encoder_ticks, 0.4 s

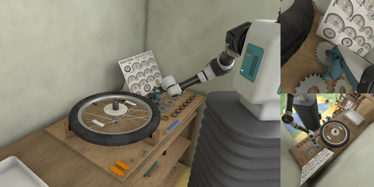R joints -28 50 83 7 -41 81, 265 -612 795, 0 0 -100, 56 -83 0, 24, tips 16 20 107, 16 73 108, 6 44 74, -10 40 66, -21 40 59. Torso joints 444. Base. Camera 484 584 1477, -9 -89 -45, -100 8 4
1726,2612,2993,2131,1583,2969,24,16,20,107,16,73,108,6,44,74,-10,40,66,-21,40,59,444,0,0,2048

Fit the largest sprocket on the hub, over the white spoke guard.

1719,2620,3001,2134,1581,2976,8,16,24,105,17,68,106,6,44,69,-10,40,60,-21,40,56,444,0,0,2048
